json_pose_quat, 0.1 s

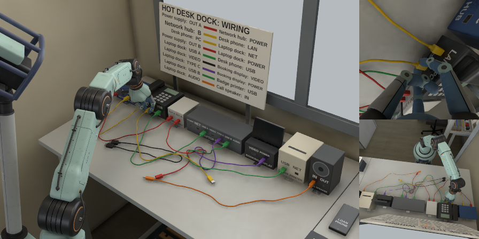R 629 253 46, 28 0 -96, 96 -3 28, 20, tips 0 28 102, 13 2 147, -12 2 147. Base. Camera -506 -1006 1179, 59 56 -58, 65 -76 -7
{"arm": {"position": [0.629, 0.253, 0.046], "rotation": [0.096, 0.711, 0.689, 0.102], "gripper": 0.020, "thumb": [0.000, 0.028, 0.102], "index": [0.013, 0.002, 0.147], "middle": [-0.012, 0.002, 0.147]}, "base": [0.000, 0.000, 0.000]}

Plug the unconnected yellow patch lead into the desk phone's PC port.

{"arm": {"position": [0.632, 0.252, 0.046], "rotation": [0.095, 0.707, 0.693, 0.103], "gripper": 0.005, "thumb": [0.000, 0.029, 0.103], "index": [-0.005, 0.001, 0.138], "middle": [0.007, 0.000, 0.138]}}
